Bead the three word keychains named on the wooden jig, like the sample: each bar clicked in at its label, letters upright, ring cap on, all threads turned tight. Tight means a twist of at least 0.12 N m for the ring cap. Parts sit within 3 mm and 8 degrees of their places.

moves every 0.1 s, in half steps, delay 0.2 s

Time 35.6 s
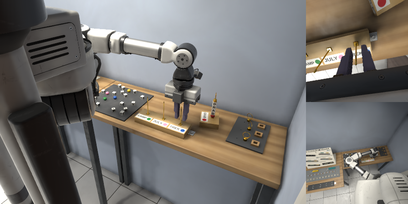C531 R525616416500600500586500449020e437551438

hold
R500470500504484499500
R498438504507464496500
R490416516512442492500
R476416531515428493540e463448484
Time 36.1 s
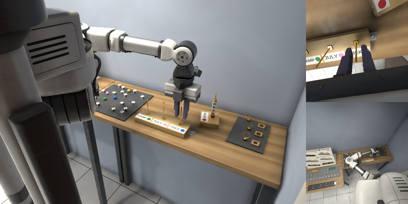C531 R525612416501600502590500455020e437550438

R456430551517418496540e451452479
R441448566519416497540e445454473
R430462576520416499540
R426468577520418502540
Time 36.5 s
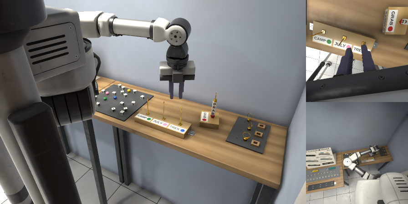C531 R519597424502599514600497506020e430539434

R425470578518418506540
R423470576518416508540
R423476574518416511540
R425486569516420513527
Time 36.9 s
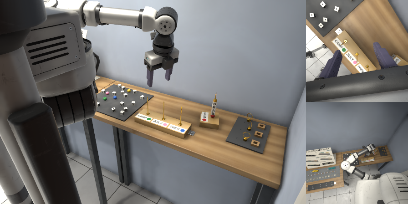C531 R503590440489596525579494560076e420530428

R445510550512432514500
R467530529509448511500
R488526510505472506500
R494510502
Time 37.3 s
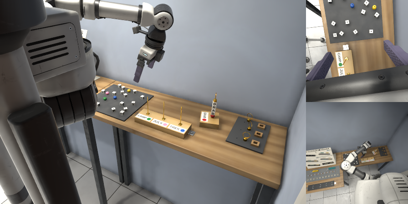C531 R490589452468592522538491592110e419523425

R499502498
hold
hold
hold
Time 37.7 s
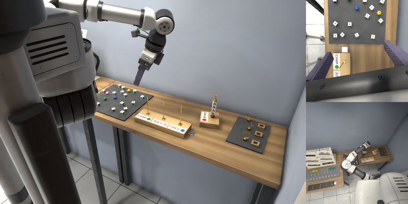C531 R489591453465591521531490595110e421524426

R475510514495528494460
R447524527491558489460
R422534535485580486460
R416538535483592486500
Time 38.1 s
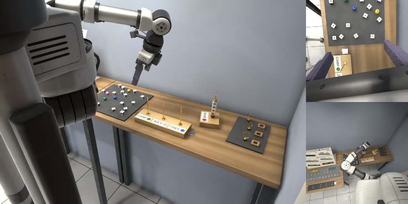C531 R486593455470593523542491590110e418525426

R414538535481594487500
R414538535482594492460
R412538533480592496460
R411542531479594500460e456554458
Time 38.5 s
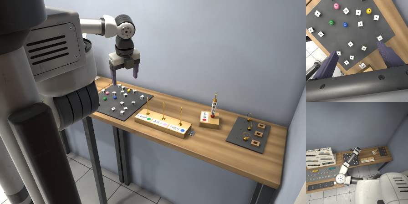C531 R468600462494597523587495548078e393535411

R417554529480594504461
R426570524480594507500
R449574515484582509500
R474568507488562508500
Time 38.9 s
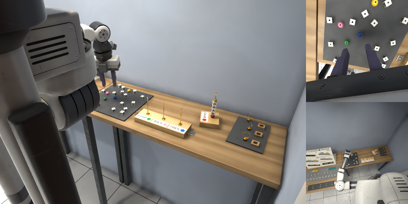C531 R451611468503600508599498484028e383547402

R490544501495534507500
R497518500500514503500
hold
hold
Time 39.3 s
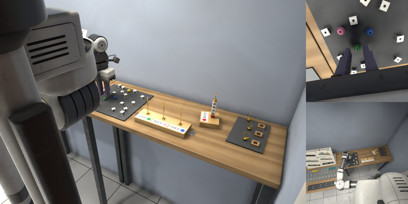C531 R445622470500600500586500450025e384553404

R502508499
R502518499
R502524499
R500524500
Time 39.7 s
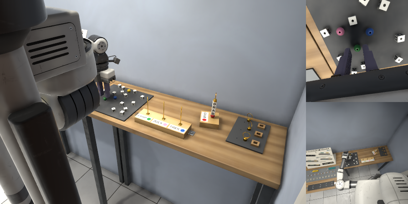C531 R445623470500600500586500449025e384553404

hold
R500506500
R500500500
R500500500500500500475
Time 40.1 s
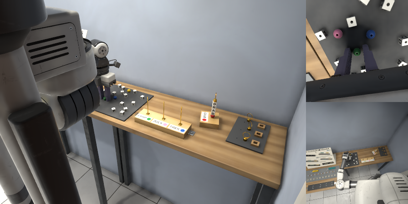C531 R445627470500600500586500449025e384555404

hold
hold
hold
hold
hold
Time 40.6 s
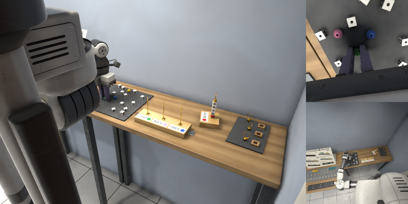C531 R445627470500600500586500449014e384555404

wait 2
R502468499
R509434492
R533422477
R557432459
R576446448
